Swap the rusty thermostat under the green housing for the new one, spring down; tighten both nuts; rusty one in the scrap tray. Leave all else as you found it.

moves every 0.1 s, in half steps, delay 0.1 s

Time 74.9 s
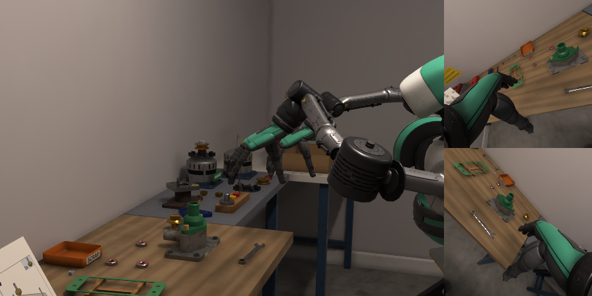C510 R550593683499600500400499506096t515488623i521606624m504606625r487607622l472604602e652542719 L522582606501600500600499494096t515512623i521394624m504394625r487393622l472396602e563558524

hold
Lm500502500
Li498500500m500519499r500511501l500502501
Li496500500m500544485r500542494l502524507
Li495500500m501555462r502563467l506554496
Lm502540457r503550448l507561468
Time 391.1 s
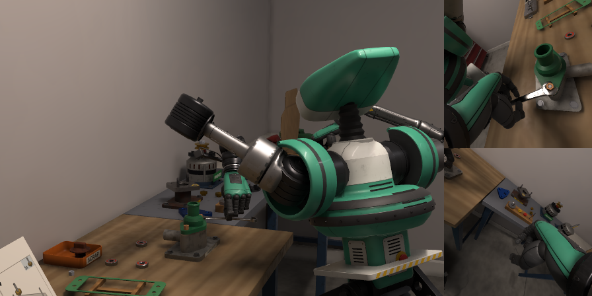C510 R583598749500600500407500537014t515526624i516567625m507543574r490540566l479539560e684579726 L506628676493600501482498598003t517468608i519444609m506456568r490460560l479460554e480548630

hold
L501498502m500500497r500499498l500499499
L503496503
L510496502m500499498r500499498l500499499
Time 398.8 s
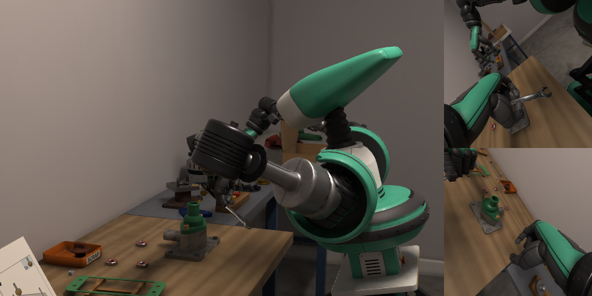C510 R511598704500600500402500479014t515526624i516567625m507543574r490540566l479539560e608579742 L504607640503600509472509404003t516468608i519444608m507455563r490457556l478458551e501551530

L499504572501436502500e516428570
L508500568501440502500
L516502560501446502500
L523502549501448502500e581400598
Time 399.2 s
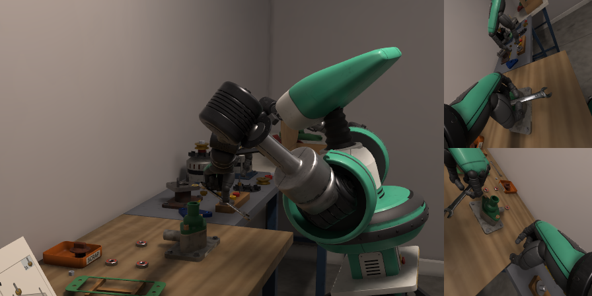C510 R511598704500600500402500479014t515526624i516567625m507543574r490540566l479539560e608579742 L504608654499600509516509402003t516468608i519444608m507455563r490457556l478458551e505535544

L529504540501446502500e560436584
L535504533501446502500e530470571
L538508522502442500500e507494563
L542512506502436500500e493506562
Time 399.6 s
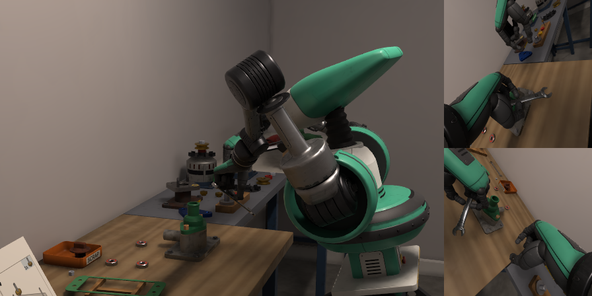C510 R512598704500600500402500479014t515526624i516567625m507543574r490540566l479539560e608579742 L509609662495600508548510413003t516468608i519444608m507455563r490457556l478458551e517521562

L545514486502434500500e488512557
L539512474502444500500e489512547
L523508481500468500500e494508525
Le500502510
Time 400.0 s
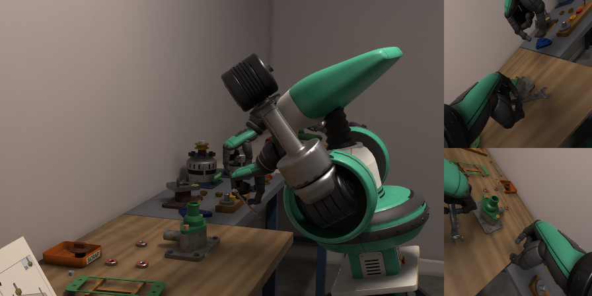C510 R512598704500600500402500479014t515526624i516567625m507543574r490540566l479539560e608579742 L518612659491599506582511444003t516468608i519444608m507455563r490457556l478458551e515523574

hold
hold
L501516494500496500500e487512511
L504534493500490500500e474524524
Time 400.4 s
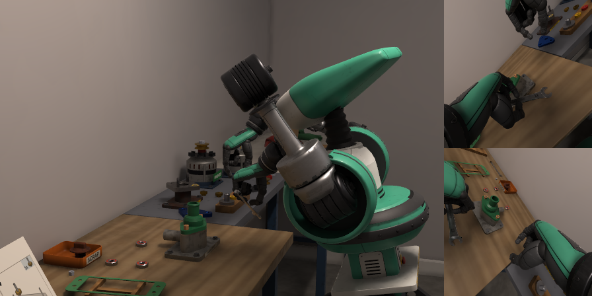C510 R511598704500600500402500479014t515526624i516567625m507543574r490540566l479539560e608579742 L518612659491599505584511446003t516468608i519444608m507455563r490457556l478458551e515523575

L506548491500486498500e468534538
L504554491500484498500e467538541
L507556489502484500500e469542544
L507554489502486500500e473544543
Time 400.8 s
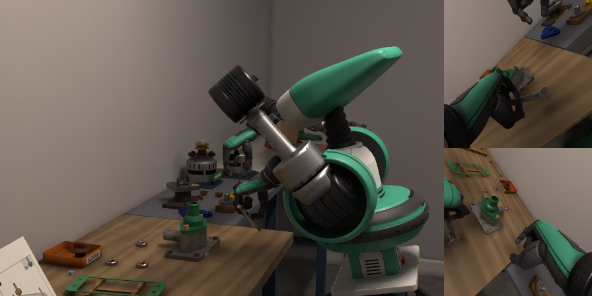C510 R511598704500600500402500479014t515526624i516567625m507543574r490540566l479539560e608579742 L519623657491600504589510455003t516468608i519444608m507455563r490457556l478458551e508529582

L506548493500488500500e482536539
L503540495500492500500e492522531
L503532497e499514522
L500526498
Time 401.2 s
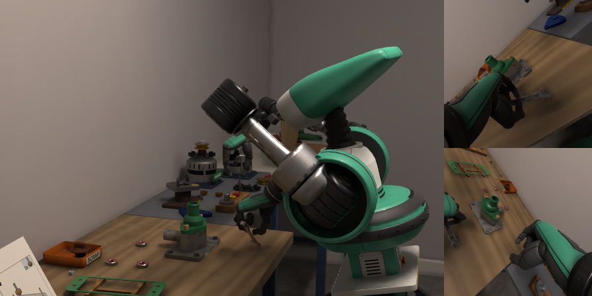C510 R511598704500600500402500479014t515526624i516567625m507543574r490540566l479539560e608579742 L520633656490599504592510462003t516468608i519444608m507455563r490457556l478458551e504537590

L500524500
L500522500e487522511
L500524500t502493496i501507497e481530510
L500526500e479532509
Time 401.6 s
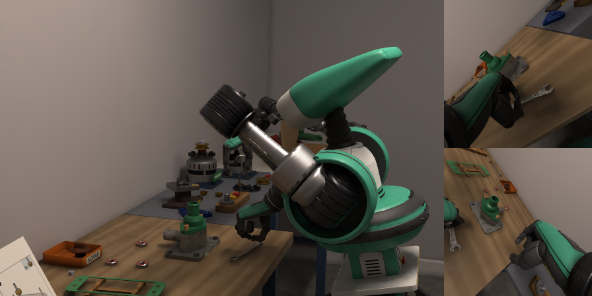C510 R511598704500600500402500479014t515526624i516567625m507543574r490540566l479539560e608579742 L520638656491599504592510462000t516463604i520450605m507455563r490457556l478458551e503540593

L500524500t501501502i499499502m500501511r500503510l501503508e484526508
L500512500t501498502i500499502e491514504
Lt501497502
Lt501495501i500500501
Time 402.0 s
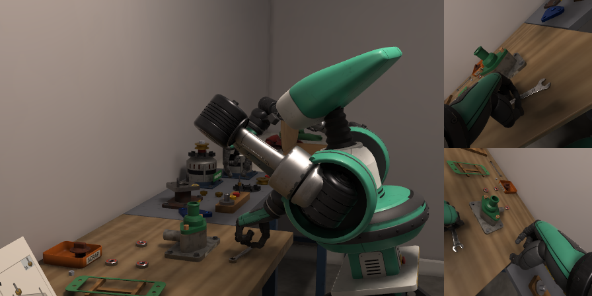C510 R511598704500600500402500479014t515526624i516567625m507543574r490540566l479539560e608579742 L520642656490599504592510462000t517462606i519449607m507457573r490460565l479461558e500546595

L500494500t500503500i499493500
L500482500t500509501i498488500
L500466500t500514499i498484500
L498454500
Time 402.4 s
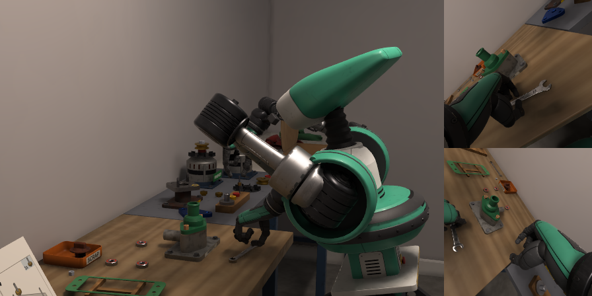C510 R511598704500600500402500479014t515526624i516567625m507543574r490540566l479539560e608579742 L520639656490599504592511462004t517466607i518440608m507456574r490460566l479461559e500545594

L496446501t499507500
L489438502t500503500e504472460
L485432504e506470458
L484430506
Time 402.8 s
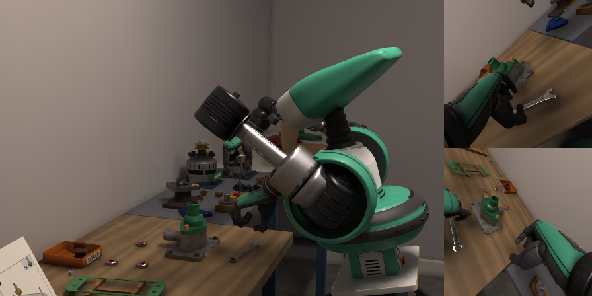C510 R511598704500600500402500479014t515526624i516567625m507543574r490540566l479539560e608579742 L518627656490599504592511462017t517475607i517431608m507456574r490460566l479461559e500540587

L486436505
L489450503
L493468502
L498486501
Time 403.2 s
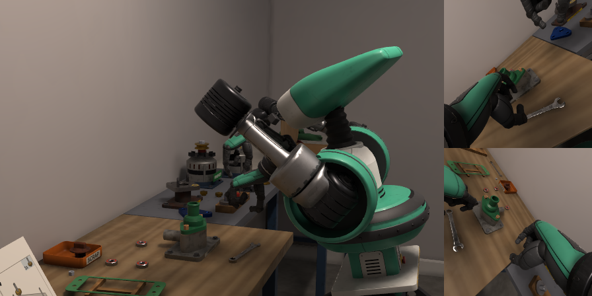C510 R511598704500600500402500479014t515526624i516567625m507543574r490540566l479539560e608579742 L516615657491599504592510462017t517475606i517431608m507456574r490460566l479461559e501536579

hold
L500498500
hold
hold
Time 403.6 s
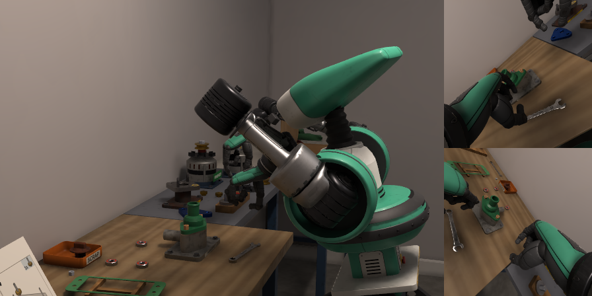C510 R511598704500600500402500479014t515526624i516567625m507543574r490540566l479539560e608579742 L515614657491599504592510462017t517475606i517431608m507456574r490460566l479461559e501536578

hold
L500500500
hold
hold
